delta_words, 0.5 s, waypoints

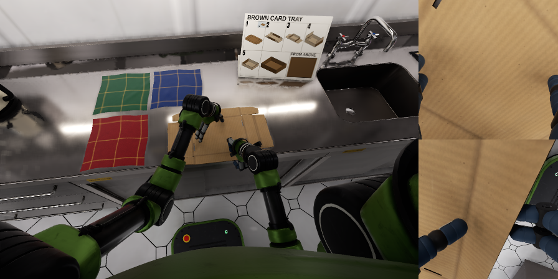R 107 761 335, -14 97 20, 44 24 -87, 40, tips 0 -29 129, 12 28 131, -12 28 130. L 7 741 465, 0 100 -1, 73 1 68, 126, tips 0 75 146, 12 -74 147, -12 -74 147. Base. Camera 773, 0 88 48, 100 0 0

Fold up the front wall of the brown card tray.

R up 1 tipaway 0 close 1t500500500i500500500m500501500 L right 6 down 6 away 6 ccw 8t500500500i500499500m500500500
